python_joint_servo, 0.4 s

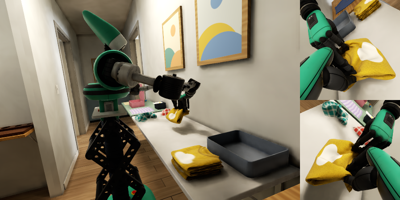R joints 66 43 -73 91 103 -60 -54, 472 -65 151, 1 8 -100, 0 100 8, 0, tips 14 37 125, 21 52 126, 3 52 125, -13 48 122, -28 50 110. L joints 52 36 -56 93 88 -67 -46, 469 39 152, 1 -10 -100, -6 99 -10, 0, tips 14 -37 125, 21 -50 126, 4 -50 125, -13 -47 122, -28 -48 110. Torso joints 330. Base. Camera -28 -964 408, 28 95 -16, 95 -29 -9
right.servo_j([1.153, 0.752, -1.277, 1.592, 1.801, -1.046, -0.940])
right.gripper.move(0.000)
right.move_thumb(0.014, 0.037, 0.125)
right.move_index(0.021, 0.052, 0.126)
right.move_middle(0.003, 0.052, 0.125)
right.move_ring(-0.013, 0.048, 0.122)
right.move_little(-0.028, 0.050, 0.110)
left.servo_j([0.916, 0.635, -0.970, 1.628, 1.532, -1.163, -0.797])
left.gripper.move(0.000)
left.move_thumb(0.014, -0.037, 0.125)
left.move_index(0.021, -0.050, 0.126)
left.move_middle(0.004, -0.050, 0.125)
left.move_ring(-0.013, -0.047, 0.122)
left.move_little(-0.028, -0.048, 0.110)
torso.move(0.330)
base.move(0.000, 0.000, 0.000)

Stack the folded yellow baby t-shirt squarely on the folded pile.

right.servo_j([1.163, 0.821, -1.261, 1.724, 1.790, -1.040, -0.841])
right.move_thumb(0.020, 0.077, 0.103)
right.move_index(0.019, 0.030, 0.115)
right.move_middle(0.005, 0.041, 0.120)
right.move_ring(-0.013, 0.047, 0.122)
right.move_little(-0.027, 0.049, 0.110)
left.servo_j([0.917, 0.682, -0.949, 1.738, 1.548, -1.190, -0.744])
left.move_thumb(0.021, -0.077, 0.102)
left.move_index(0.019, -0.027, 0.114)
left.move_middle(0.005, -0.039, 0.120)
left.move_ring(-0.013, -0.048, 0.122)
